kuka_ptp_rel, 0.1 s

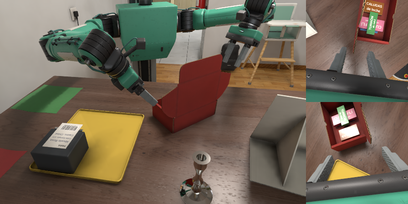R joints 92 30 -77 61 121 -90 -64, 721 -142 190, -15 60 -79, 98 17 -6, 102. L joints 105 48 -89 93 111 -80 -25, 641 205 225, 13 -39 -91, -95 -32 0, 44. Torso joints 457. Base. Camera 1264 -242 504, -82 18 -54, 23 97 -2

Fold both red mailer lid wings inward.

R: PTP_REL {A1 0.24, A2 -2.87, A3 0.69, A4 -5.70, A5 0.18, A6 -2.22, A7 -4.79}
L: PTP_REL {A1 0.04, A2 -0.02, A3 0.00, A4 0.06, A5 -0.02, A6 -0.01, A7 0.08}
